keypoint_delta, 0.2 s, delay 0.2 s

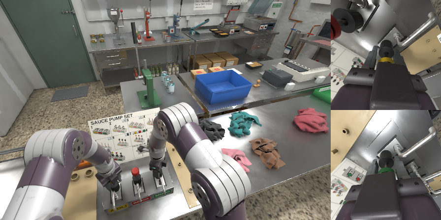R -36 743 398, 0 100 0, -27 0 -96, 48. L -246 743 334, 0 100 0, -65 0 -76, 47. Base. Camera 1696, 0 65 76, 100 0 0

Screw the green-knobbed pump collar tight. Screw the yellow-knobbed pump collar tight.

R499496501440501486563500513 L501496500560501487437501514 B500500500
